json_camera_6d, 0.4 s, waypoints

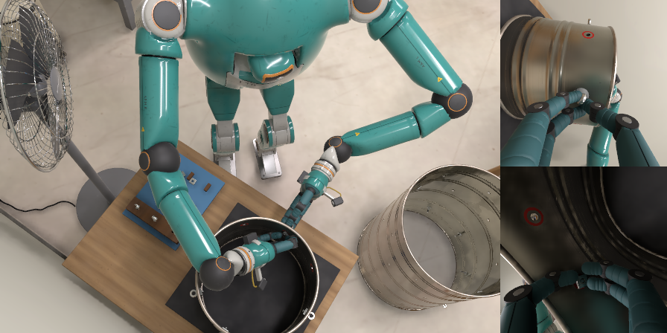R 86 174 1144, 66 -19 73, -71 14 69, 7, tips 0 -16 130, 12 6 130, -12 12 130. L 95 136 1144, -56 77 -31, 10 -32 -94, 0, tips 0 4 143, 12 -10 146, -12 -3 144. Base. Camera 1253, 4 -36 -93
{"right": {"position": [0.086, 0.174, 1.144], "rotation": [0.235, 0.971, 0.044, -0.713, 0.141, 0.687], "gripper": 0.007, "thumb": [0.000, -0.016, 0.130], "index": [0.012, 0.006, 0.130], "middle": [-0.012, 0.012, 0.130]}, "left": {"position": [0.095, 0.136, 1.144], "rotation": [0.823, 0.558, -0.104, 0.095, -0.316, -0.944], "gripper": 0.000, "thumb": [0.000, 0.004, 0.143], "index": [0.012, -0.010, 0.146], "middle": [-0.012, -0.003, 0.144]}, "base": [0.000, 0.000, 0.000]}

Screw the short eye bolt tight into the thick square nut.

{"right": {"position": [0.089, 0.172, 1.144], "rotation": [0.238, 0.970, 0.041, -0.714, 0.146, 0.684], "gripper": 0.008, "thumb": [0.000, -0.017, 0.132], "index": [0.012, 0.006, 0.130], "middle": [-0.012, 0.012, 0.130]}, "left": {"position": [0.093, 0.137, 1.148], "rotation": [0.617, 0.127, -0.776, -0.556, -0.629, -0.544], "gripper": 0.000, "thumb": [0.000, -0.013, 0.133], "index": [0.012, 0.009, 0.138], "middle": [-0.012, 0.009, 0.139]}, "base": [0.000, 0.000, 0.000]}
